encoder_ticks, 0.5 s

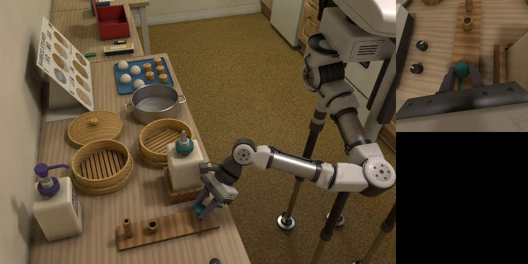R joints -104 70 94 126 -43 -71 132, 669 294 857, 58 26 -77, 41 -91 0, 32. Torso joints 631. Base. Camera 747 929 1745, -8 -74 -67, -99 12 0
868,2841,3112,3480,1557,1238,3551,32,631,0,0,2048

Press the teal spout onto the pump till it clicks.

931,2946,2939,3517,1392,1123,3509,21,631,0,0,2048
